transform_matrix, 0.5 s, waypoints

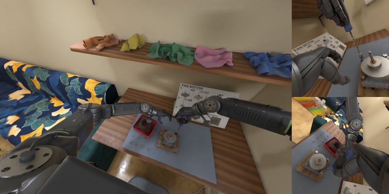R 480 -74 247, -2 -7 -100, 9 99 -7, 22, tips 14 21 104, 21 55 106, 6 55 105, -9 36 47, -18 35 43. L 518 12 141, -4 -43 -90, -51 79 -35, 49, tips 13 -8 104, 20 -70 106, 5 -70 105, -8 -34 55, -18 -33 50. Base. Camera 131 26 753, 66 23 -71, 33 -94 0
right matrix: -0.996 0.088 -0.023 0.480 0.089 0.994 -0.070 -0.074 0.017 -0.072 -0.997 0.247; gripper: 0.022; thumb: 0.014 0.021 0.104; index: 0.021 0.055 0.106; middle: 0.006 0.055 0.105; ring: -0.009 0.036 0.047; little: -0.018 0.035 0.043
left matrix: -0.859 -0.510 -0.043 0.518 -0.446 0.786 -0.428 0.012 0.252 -0.349 -0.903 0.141; gripper: 0.049; thumb: 0.013 -0.008 0.104; index: 0.020 -0.070 0.106; middle: 0.005 -0.070 0.105; ring: -0.008 -0.034 0.055; little: -0.018 -0.033 0.050
base: 0.000 0.000 0.000

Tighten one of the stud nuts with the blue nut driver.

right matrix: -0.672 -0.740 0.017 0.478 -0.740 0.671 -0.054 -0.073 0.029 -0.049 -0.998 0.247; gripper: 0.007; thumb: 0.014 0.031 0.102; index: 0.019 0.045 0.103; middle: 0.006 0.052 0.104; ring: -0.008 0.036 0.047
left matrix: -0.859 -0.510 -0.043 0.518 -0.446 0.786 -0.428 0.013 0.252 -0.348 -0.903 0.141; gripper: 0.050; thumb: 0.013 -0.009 0.105
